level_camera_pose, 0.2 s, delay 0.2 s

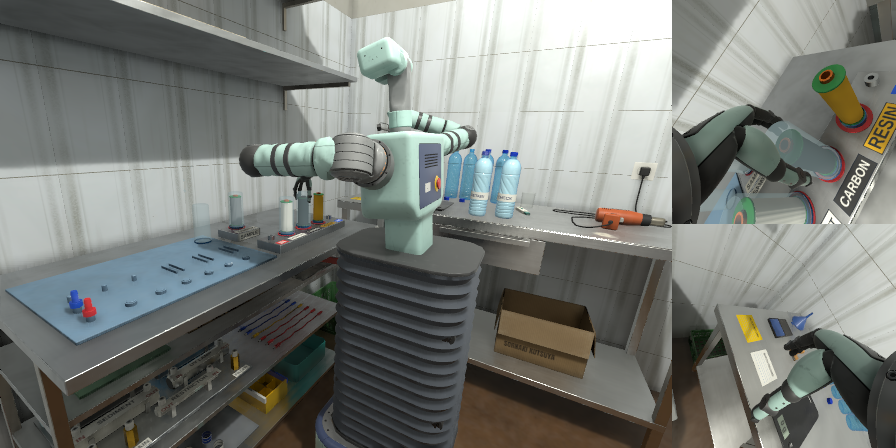R 246 79 1521, 0 100 1, 2 -1 100, 81, tips 13 -10 103, 18 89 104, 3 90 105. L -121 239 1253, 1 100 0, 64 0 -77, 66, tips 12 0 105, 20 -79 106, 6 -79 106. Base. Camera 393, 1 26 97, 100 -3 0
R561520630500600501502499600081t500500500i500500500m500500500 L470560563501600500564500423066t500500500i500500500m500500500 B500500500

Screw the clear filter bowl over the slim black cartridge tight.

R562520630 L470560563500600500592500460066
